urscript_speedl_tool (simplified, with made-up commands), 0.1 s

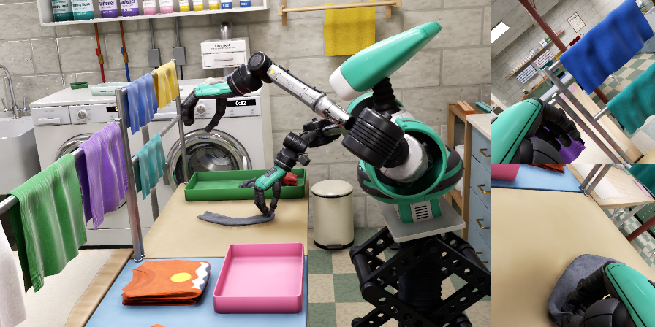R 25 651 1635, 0 100 -1, -94 -1 -33, 0, tips 15 43 125, 21 55 125, 4 52 126, -13 47 122, -27 50 110. L -136 304 1381, -40 91 12, 87 42 -25, 32, tips 15 -23 124, 21 -70 125, 4 -71 126, -12 -71 122, -27 -74 109. Base. Camera 675, -2 29 96, 100 8 0

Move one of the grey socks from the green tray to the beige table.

right: speedl(in_tool([0.005, -0.012, 0.006, 0.00, 0.00, 0.00]), a=5)
right: rq_move(255)
right: set_thumb([0.000, 0.000, 0.000])
right: set_index([0.000, 0.000, 0.000])
right: set_middle([0.000, 0.000, 0.000])
right: set_ring([0.000, 0.000, 0.000])
right: set_little([0.000, 0.000, 0.000])
left: speedl(in_tool([0.000, 0.000, 0.000, 0.00, 0.00, 0.00]), a=5)
left: rq_move(168)
left: set_thumb([0.000, 0.000, 0.000])
left: set_index([0.000, 0.000, 0.000])
left: set_middle([0.000, 0.000, 0.000])
left: set_ring([0.000, 0.000, 0.000])
left: set_little([0.000, 0.000, 0.000])
set_base([0.000, 0.000, 0.00])
